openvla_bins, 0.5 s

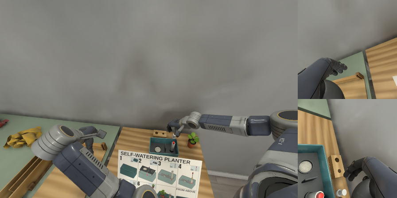R 170 232 733, 10 80 60, -63 -41 66, 44, tips 15 17 124, 24 77 125, 6 76 126, -10 40 66, -21 39 59. L -253 210 496, 0 80 59, 21 58 -79, 96, tips 15 12 123, 21 -106 124, 4 -106 125, -13 -107 122, -28 -104 102. Base. Camera 814, 0 -80 -59

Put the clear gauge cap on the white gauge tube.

155 143 211 127 128 148 116 128 128 128 128 128 128 128 128 128 128 128 128 128 128 128 128 128 128 128 128 128 255 128 128 128 128 128 128 128 128 128 128 128 128 128 128 128 128 128 128
